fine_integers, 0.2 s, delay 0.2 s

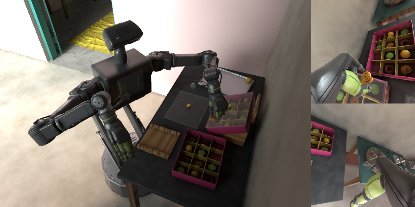R 424 -250 237, 0 0 -100, 100 0 0, 96, tips 15 -12 123, 21 106 124, 4 106 125, -13 107 122, -28 104 102. L 506 235 157, 6 3 -100, -93 37 -5, 23, tips 16 -18 124, 15 -69 126, 7 -44 66, -10 -42 59, -22 -41 54. Base. Camera 985 -504 1053, -58 44 -69, 61 79 -2
42408,-25023,23746,-22206,-22188,25,9600,1494,-1204,12306,2111,10566,12424,394,10634,12532,-1255,10669,12162,-2815,10436,10223,50583,23527,15729,-17257,25419,-167,2304,1647,-1848,12428,1458,-6937,12567,667,-4367,6581,-1033,-4171,5915,-2154,-4056,5350,0,0,0

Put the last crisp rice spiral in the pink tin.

42392,-25029,23747,-22199,-22187,18,9600,1492,-1200,12307,2112,10562,12425,393,10631,12533,-1256,10666,12164,-2815,10434,10224,57857,17281,13401,-17998,24685,-196,817,1559,-2447,12330,1532,-6318,12463,664,-4371,6575,-1056,-4202,5911,-2111,-4055,5345,0,-10,3
